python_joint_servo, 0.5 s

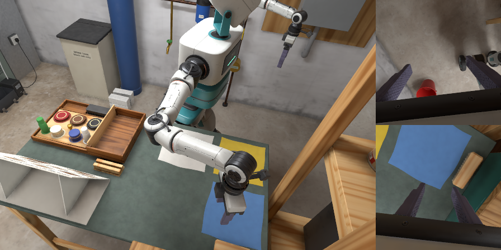R joints 78 83 -59 75 -96 108 -42, 387 -609 155, 0 1 -100, 55 -84 -1, 62. L joints 11 106 -6 113 106 -88 21, 341 452 153, 0 0 -100, 0 -100 0, 128. Torso joints 344. Base. Camera 398 -975 898, -28 63 -73, 88 47 7
right.servo_j([1.355, 1.442, -1.035, 1.308, -1.676, 1.880, -0.734])
right.gripper.move(0.062)
left.servo_j([0.190, 1.853, -0.111, 1.979, 1.858, -1.538, 0.362])
left.gripper.move(0.128)
torso.move(0.344)
base.move(0.000, 0.000, 0.000)

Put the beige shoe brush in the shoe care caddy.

right.servo_j([1.528, 1.145, -1.106, 0.780, -1.900, 1.850, -0.687])
left.servo_j([0.192, 1.854, -0.116, 1.981, 1.857, -1.535, 0.362])
torso.move(0.345)
